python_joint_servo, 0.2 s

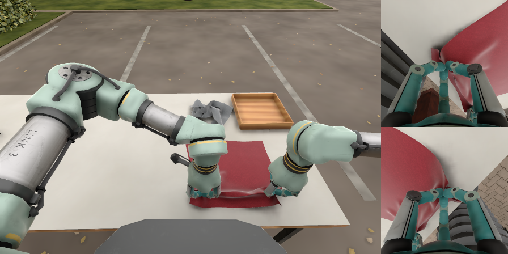R joints 87 59 -103 134 106 -95 -76, 353 -257 871, 1 0 -100, -100 -1 -1, 1, tips 0 -10 143, 6 2 141, -8 3 142. L joints 93 6 -108 115 -120 86 85, 351 -36 871, 0 0 -100, 100 1 0, 0, tips 0 10 144, 5 -4 141, -6 -5 142. Torso joints 360. Base. Head 0 45. Camera 107 -2 1397, 71 0 -71, 0 -100 0
right.servo_j([1.515, 1.025, -1.799, 2.332, 1.848, -1.661, -1.320])
right.gripper.move(0.001)
right.move_thumb(0.000, -0.010, 0.143)
right.move_index(0.006, 0.002, 0.141)
right.move_middle(-0.008, 0.003, 0.142)
left.servo_j([1.621, 0.103, -1.883, 2.006, -2.101, 1.507, 1.482])
left.gripper.move(0.000)
left.move_thumb(0.000, 0.010, 0.144)
left.move_index(0.005, -0.004, 0.141)
left.move_middle(-0.006, -0.005, 0.142)
torso.move(0.360)
base.move(0.000, 0.000, 0.000)
head.move(0.002, 0.784)

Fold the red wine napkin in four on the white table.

right.servo_j([1.586, 1.023, -1.788, 2.328, 1.943, -1.696, -1.321])
right.gripper.move(0.005)
right.move_thumb(0.000, 0.004, 0.134)
right.move_index(-0.013, -0.007, 0.128)
right.move_middle(0.012, -0.007, 0.128)
left.servo_j([1.667, 0.113, -1.847, 2.003, -2.046, 1.532, 1.443])
left.move_thumb(0.000, 0.003, 0.140)
left.move_index(-0.002, 0.001, 0.137)
left.move_middle(0.003, 0.002, 0.137)
head.move(0.003, 0.784)
